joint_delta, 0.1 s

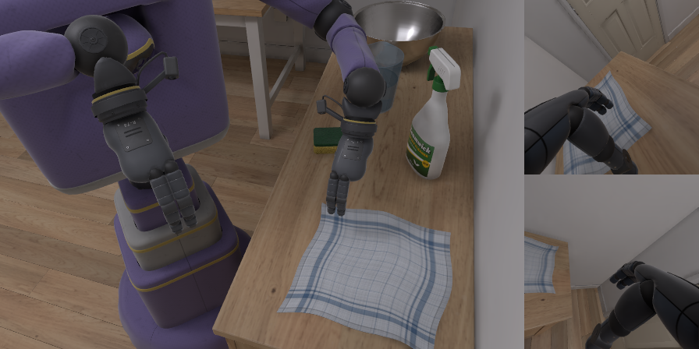R joints 101 14 -93 101 -120 86 -91, 504 0 1093, 0 0 -100, 100 0 0, 83, tips 17 -11 104, 26 92 107, 7 92 107. L joints 19 53 -24 105 65 -64 -21, 443 320 875, -6 7 -100, -70 71 9, 83, tips 17 11 104, 26 -92 107, 7 -92 107. Torso joints 389. Camera 913 -23 1492, -67 25 -70, 44 89 -9

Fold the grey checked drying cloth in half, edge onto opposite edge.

L501500500499501499500500t500497501i500503500m500503500
